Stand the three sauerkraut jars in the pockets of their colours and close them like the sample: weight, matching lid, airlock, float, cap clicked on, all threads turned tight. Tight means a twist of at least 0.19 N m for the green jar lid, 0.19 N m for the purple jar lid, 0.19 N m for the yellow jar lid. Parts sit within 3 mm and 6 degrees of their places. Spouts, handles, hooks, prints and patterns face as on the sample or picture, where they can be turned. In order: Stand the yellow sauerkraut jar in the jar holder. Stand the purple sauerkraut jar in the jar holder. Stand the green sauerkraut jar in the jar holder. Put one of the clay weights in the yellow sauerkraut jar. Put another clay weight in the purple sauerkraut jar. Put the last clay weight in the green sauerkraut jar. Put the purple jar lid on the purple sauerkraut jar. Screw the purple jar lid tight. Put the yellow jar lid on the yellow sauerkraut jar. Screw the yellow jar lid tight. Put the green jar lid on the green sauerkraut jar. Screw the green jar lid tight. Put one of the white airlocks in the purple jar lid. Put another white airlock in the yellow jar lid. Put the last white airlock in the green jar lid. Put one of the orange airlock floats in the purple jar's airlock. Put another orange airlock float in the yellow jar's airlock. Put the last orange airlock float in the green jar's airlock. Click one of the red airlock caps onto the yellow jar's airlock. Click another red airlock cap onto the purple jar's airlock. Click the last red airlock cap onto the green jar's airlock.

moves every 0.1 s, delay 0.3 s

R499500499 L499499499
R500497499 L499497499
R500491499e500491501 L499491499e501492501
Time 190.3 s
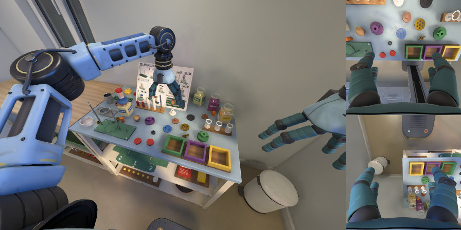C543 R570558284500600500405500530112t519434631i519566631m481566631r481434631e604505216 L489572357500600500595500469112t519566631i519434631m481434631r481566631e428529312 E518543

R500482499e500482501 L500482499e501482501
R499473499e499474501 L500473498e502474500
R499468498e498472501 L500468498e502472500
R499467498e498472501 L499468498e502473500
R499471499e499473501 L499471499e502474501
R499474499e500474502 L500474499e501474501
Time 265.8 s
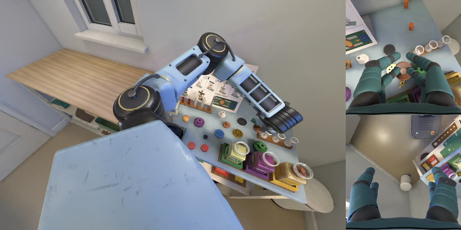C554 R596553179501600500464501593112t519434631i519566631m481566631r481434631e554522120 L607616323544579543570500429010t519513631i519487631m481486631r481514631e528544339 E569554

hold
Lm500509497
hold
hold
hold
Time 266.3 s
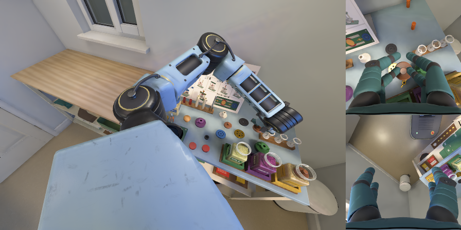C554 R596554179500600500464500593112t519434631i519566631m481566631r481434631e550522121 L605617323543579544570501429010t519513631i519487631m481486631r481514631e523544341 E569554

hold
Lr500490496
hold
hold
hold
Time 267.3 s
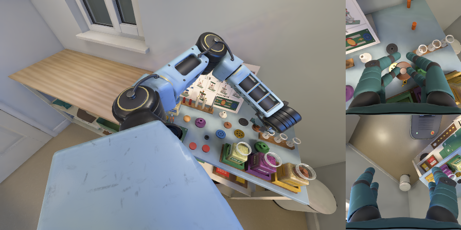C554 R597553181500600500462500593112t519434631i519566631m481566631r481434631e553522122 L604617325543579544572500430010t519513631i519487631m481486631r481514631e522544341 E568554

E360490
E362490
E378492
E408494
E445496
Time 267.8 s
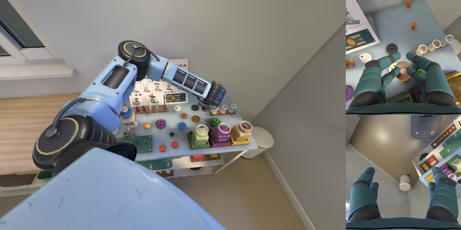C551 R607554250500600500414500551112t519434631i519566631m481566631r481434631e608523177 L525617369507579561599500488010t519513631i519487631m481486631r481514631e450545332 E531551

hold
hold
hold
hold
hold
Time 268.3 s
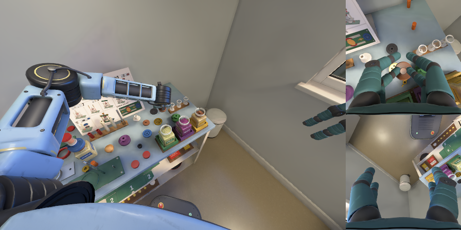C550 R595555282500600500402500521112t519434631i519566631m481566631r481434631e619524214 L480618370488579560598500520010t519513631i519487631m481486631r481514631e421546312 E512550

hold
L507497496500501500500m500511497
L517493493500503500500
L531488488500506500500
L542484485500507500500m500511496
L548482482500508500500r500490497
L548481482500508499500
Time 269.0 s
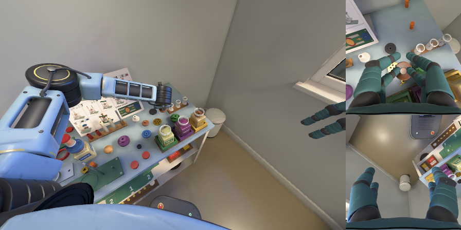C550 R595555283500600500402500521112t519434631i519566631m481566631r481434631e619524214 L483617369488579561598500518010t519513631i519487631m481486632r481514631e422545312 E512550

L540484485500508499500
L530488488500506499500r500489496
L517493493m500511495
hold
hold
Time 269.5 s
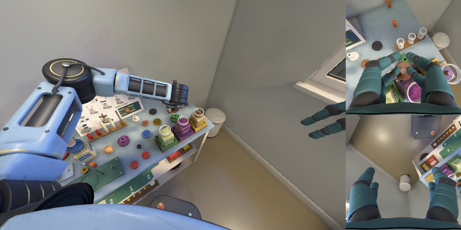C550 R595555283500600500402500521112t519434631i519566631m481566631r481434631e619524214 L502610363496579561600500507010t519513631i519487631m481487632r481514632e433543314 E512550

hold
hold
Lm500510495
Lr500488495
hold
hold
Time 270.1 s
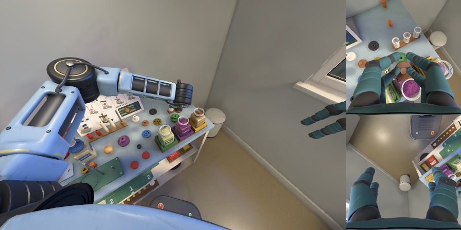C550 R595555283500600500402500521112t519434631i519566631m481566631r481434631e619524214 L505609362497579561600500506010t519513631i519487631m481487631r481514632e435543314 E512550

hold
Lm500511496
L498499499
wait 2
L498499499
L500499496
L503500490
L507501482
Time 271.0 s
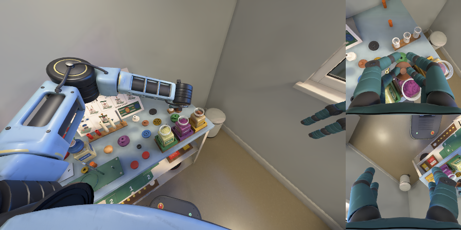C550 R595555283500600500402500521112t519434631i519566631m481566631r481434631e619524214 L504609362497579561600500506010t519513631i519487631m481486631r481513631e434543314 E512550

L512503474500500501500m500511496
L514504470m500512497e516500501
L515507470e517501501
L512509475e515501500
L507512484
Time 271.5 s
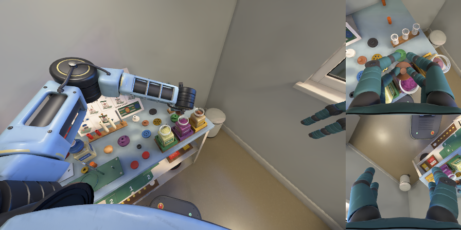C550 R595555283500600500402500521112t519434631i519566631m481566631r481434631e619524214 L507610356496579562600500506010t519513631i519487631m481486631r481513631e436543314 E512550

L502513492
L499514498
L498514499m500512495
L499514499r500489495
L499513499
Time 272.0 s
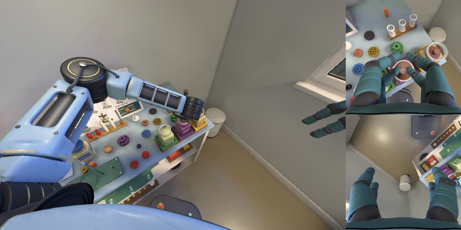C550 R595554283500600500402500521112t519434631i519566631m481566631r481434631e619523214 L511613349496579562600501506010t519513631i519487631m481486632r481513631e441543314 E512550

L499513499
L499510499
L499507499
L498503499m500511494r500488495
hold
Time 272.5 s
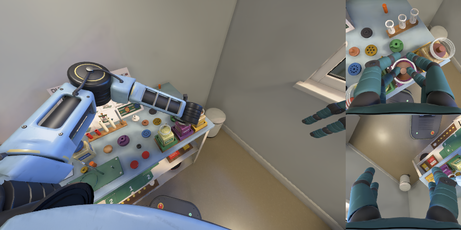C550 R595554283500600500402500521112t519434631i519566631m481566631r481434631e619523214 L511619349496579561600501506010t519513631i519487631m481487632r481514631e443546315 E512550

hold
L498501499
Lt500505501i500495501m500505497r500492496
Lt500505500i500495500m500504497r500493496
L498500499t500504500m500504497r500494496
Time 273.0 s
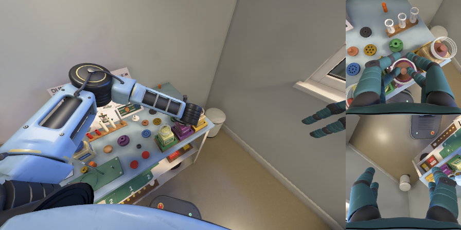C550 R595554283500600500402500521112t519434631i519566631m481566631r481434631e619523215 L511620349496579561600500506010t519513631i519487631m481487630r481514631e443547315 E512550

L498499499i500498500m500503498r500495497
Lm500502499r500496498
L499498499m500502499r500497498
Lm500501500r500497499
Lm500501500r500498499
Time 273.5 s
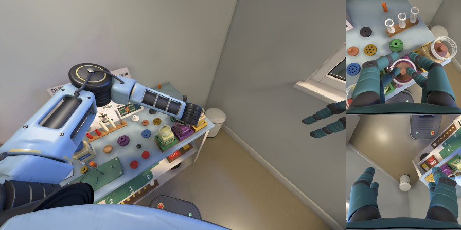C550 R595554283500600500402500521112t519434631i519566631m481566631r481434631e619523214 L511620349496579561600501506019t519518631i519482631m481486629r481514629e443547315 E512550

Lm500500501r500499500
hold
Lm500499501r500500501
Lt500503500i500497500m500496500r500503501
L498498499m500495500r500504501
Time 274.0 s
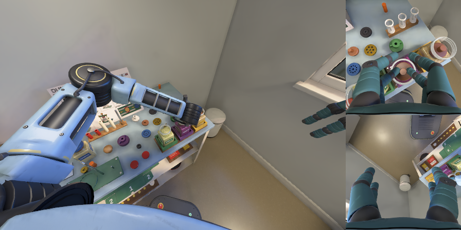C550 R595554283500600500402500521112t519434631i519566631m481566631r481434631e619523214 L511620349496579561600501506020t519518631i519482631m481485630r481515629e443547315 E512550

Lt500502500m500494501r500506501
L498498499m500494501r500506501
Lm500494501r500506501
Lm500493502r500506501
Lm500493502r500506501
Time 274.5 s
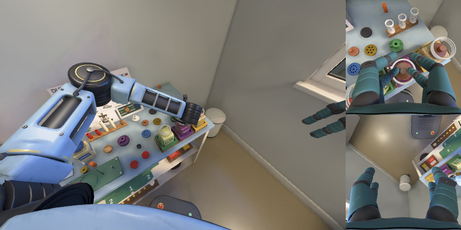C550 R595554283500600500402500521112t519434631i519566631m481566631r481434631e619523214 L511619349496579561600501506025t519521631i519480631m481483630r481517630e443547315 E512550

Lm500492502r500506501
L499499499m500491502r500507502
L499492499
L497484500500501500500m500491502r500508502
L486475503498502499500m500491502
L472471506495503499500m500496501r500503500
L454479511492504500500m500503499r500498499
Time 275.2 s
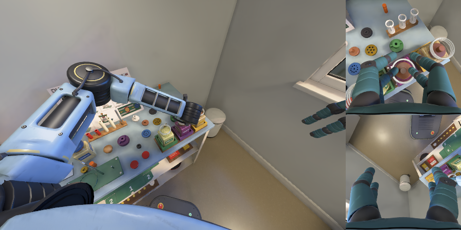C550 R595554283500600500402500521112t519434631i519566631m481566631r481434631e619523214 L511618348496579561600501506025t519521631i519479631m481481631r481520631e442546315 E512550

L441491514490505500500m500505499r500496499
L433503516489505500500
L431510516490505500500t500501500e440503481
L431516516490505501500e445504478
L433521515490505501500e452506477
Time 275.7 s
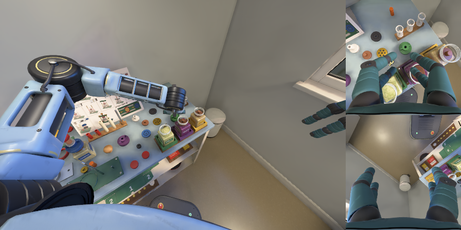C550 R595554283500600500402500521112t519434631i519566631m481566631r481434631e619523215 L496610352500584554600500500025t519521631i519479631m481477631r481523631e427541313 E512550

L436529514490505501500e460511478
L441535513490505501500i500499500e470513482
L452542511490504501500
L464544508492504501500
L478540505494503501500
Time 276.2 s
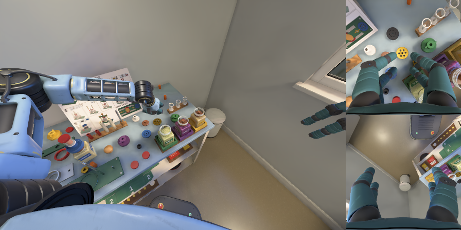C550 R595554283500600500402500521112t519434631i519566631m481566631r481434631e619524214 L469619359503591541600500493026t519521631i519479631m481479631r481521631e404544304 E512550

L488532502496502501500
L495520500
hold
hold
hold
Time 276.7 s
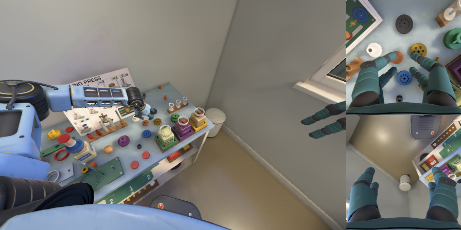C550 R595554283500600500402500521112t519434631i519566631m481566631r481434631e619523214 L457637361504595531599500488027t519522631i519478631m481479631r481521631e401551302 E512550

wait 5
L501499499
hold
hold
hold
L495506503
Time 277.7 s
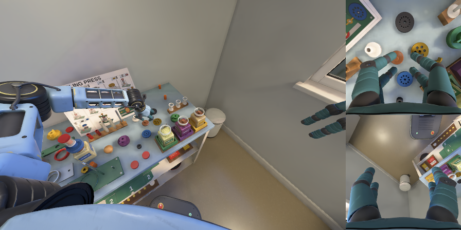C550 R595554283500600500402500521112t519434631i519566631m481566631r481434631e619523214 L457637361503595531599500488027t519522631i519478631m481479631r481521631e401551302 E512550

L491513508500500499500
L487521512
L487524513
L489525510
L492522507
L496514503
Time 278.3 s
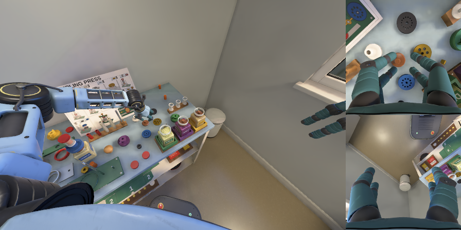C550 R595554283500600500402500521112t519434631i519566631m481566631r481434631e619523214 L455642364504595530599500488027t519522631i519478631m481479631r481521631e402554303 E512550

hold
hold
hold
hold
Lt500495500i500505500m500505500r500495500
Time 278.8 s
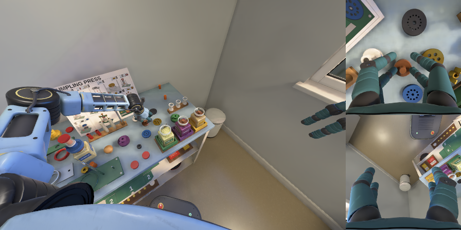C550 R595554283500600500402500521112t519434631i519566631m481566631r481434631e619524214 L452649367504595531599500488027t519522631i519478631m481479631r481521631e404557303 E512550

hold
Lt500495500i500505500m500505500r500495500
Lt500495500i500505500m500505500r500495500
Lt500497499i500505498m500505498r500495498
Lt500493497i500512496m500512496r500489496
Lt500490496i500516493m500517493r500484493
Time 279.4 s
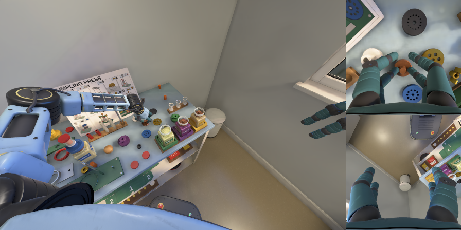C550 R595554283500600500402500521112t519434631i519566631m481566631r481434631e619523214 L452649367504595531599500488017t519516631i519483631m481483631r481516631e404557304 E512550

Li500514494m500517493r500483493
Lt500495498r500484493
Lt500506503i500491504m500500501r500500501
Li500491504
hold
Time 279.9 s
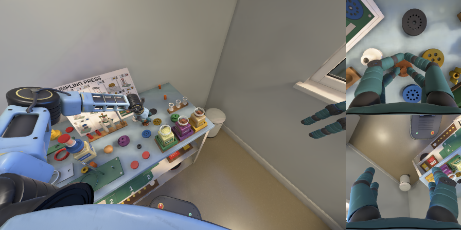C550 R595554283500600500402500521112t519434631i519566631m481566631r481434631e619523214 L452649367504595531599500488000t519508628i519495627m481487631r481514630e404557303 E512550

hold
L499493499r500497500
L500485499m500502499
L506473496
L515465492m500503499r500497499e498483500
